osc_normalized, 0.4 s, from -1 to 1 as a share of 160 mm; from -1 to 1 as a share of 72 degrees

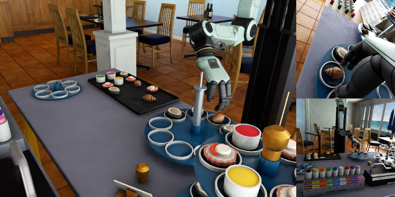R 426 318 119, 0 0 -100, 0 100 0, 53, tips 19 20 149, 31 92 150, 8 92 150, -13 49 79. Base. Camera 903 1034 517, -27 -86 -43, -96 29 1

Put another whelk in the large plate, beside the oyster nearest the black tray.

[0.077, -0.148, 0.056, 0.002, -0.003, -0.225, 0.09, 0.000, 0.000, 0.000, 0.000, 0.000, 0.000, 0.000, 0.000, 0.000, 0.000, 0.000, 0.000, 0.000, 0.000, 0.000]
